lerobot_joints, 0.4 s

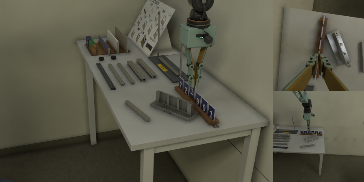R joints 13 63 68 0 49 -103, 989 -226 898, 0 0 -100, -100 0 0, 3. Torso joints 228. Camera 360 -1390 1485, 28 86 -44, 95 -31 0
{"j1.pos": 13.2, "j2.pos": 63.1, "j3.pos": 67.8, "j4.pos": -0.1, "j5.pos": 49.0, "j6.pos": -103.2, "grip.pos": 2, "t1.pos": 228.1}

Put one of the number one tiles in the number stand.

{"j1.pos": 13.9, "j2.pos": 56.0, "j3.pos": 75.1, "j4.pos": 0.1, "j5.pos": 49.0, "j6.pos": -118.0, "grip.pos": 0, "t1.pos": 228.2}
